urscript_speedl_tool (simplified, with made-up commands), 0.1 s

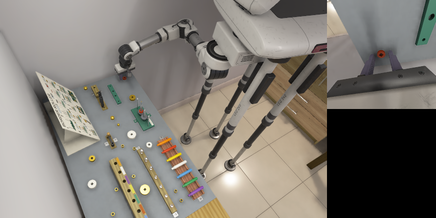R -142 1036 984, -9 99 14, -83 0 -56, 39. Base. Camera 1056, 8 81 59, 100 -10 0

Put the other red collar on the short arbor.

speedl(in_tool([0.001, 0.000, 0.007, 0.00, 0.00, 0.00]), a=5)
rq_move(255)
set_base([0.000, 0.000, 0.00])
